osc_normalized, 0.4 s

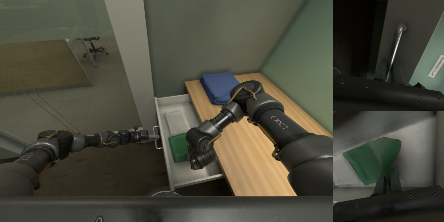R 347 -132 811, 30 6 -95, -94 -12 -31, 11. L 487 62 759, 17 -91 -37, 7 -37 93, 12. Base. Head 0 52. Camera 125 0 1496, 62 0 -78, 0 -100 0

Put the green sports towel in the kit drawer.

[-0.098, -0.011, -0.136, -0.025, 0.024, 0.046, 0.89, 0.000, 0.000, 0.000, 0.000, 0.000, 0.000, 1.00, 0.000, 0.000, 0.000, 0.000, 0.000]
